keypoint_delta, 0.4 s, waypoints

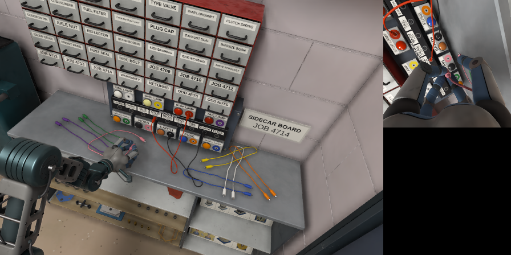R -147 832 680, 39 32 86, -89 38 26, 6, tips 0 -13 156, 46 0 164, 0 12 156, -20 0 157. Base. Camera 1644, 10 70 71, 99 -14 0

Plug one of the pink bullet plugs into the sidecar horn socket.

R517546574494474509512480502t500526483i500500500m500458464r500500500 B500500500
